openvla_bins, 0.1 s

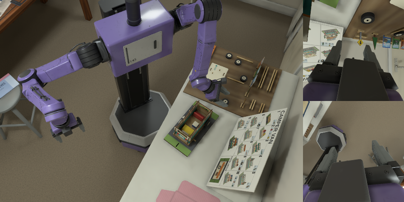R -350 142 1157, 3 49 87, -88 42 -21, 94. L 378 -10 1360, 75 43 50, 26 -89 37, 60. Base. Camera 1298, -3 -49 -87

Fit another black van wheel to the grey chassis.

128 128 128 128 128 128 255 129 124 135 121 136 122 162 128 128 128
